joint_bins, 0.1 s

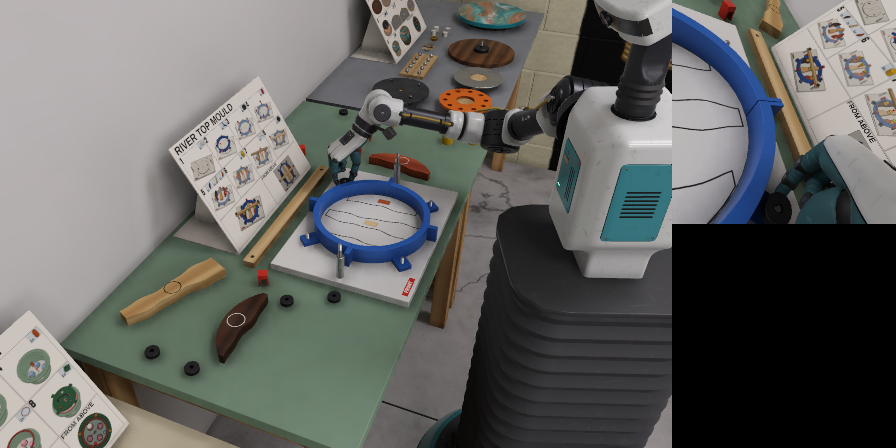R joints 13 50 90 66 -69 -26, 482 -464 51, 0 0 -100, 91 42 0, 12, tips 13 28 125, 17 65 126, 6 45 70, -10 42 62, -21 41 56. Torso joints 371. Base. Camera 442 907 970, 4 -79 -61, -100 -4 -1

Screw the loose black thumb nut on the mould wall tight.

128 128 128 128 128 128 30 127 121 129 127 135 129 128 128 128 128 128 128 128 128 128 128 128 128 128
